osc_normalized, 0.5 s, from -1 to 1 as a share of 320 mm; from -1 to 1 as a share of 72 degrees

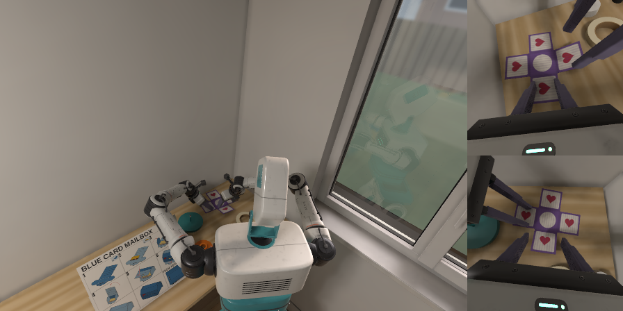R 595 48 69, 38 17 -91, 42 -91 1, 85. L 635 144 18, 25 -52 -82, -91 -42 0, 48. Base. Camera -544 241 1218, 81 -15 -57, -14 -99 7

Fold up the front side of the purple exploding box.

[-0.162, -0.076, -0.108, 0.009, 0.006, 0.000, 0.43, 0.000, 0.000, 0.000, 0.000, 0.000, 0.000, 0.25, 0.000, 0.000, 0.000]
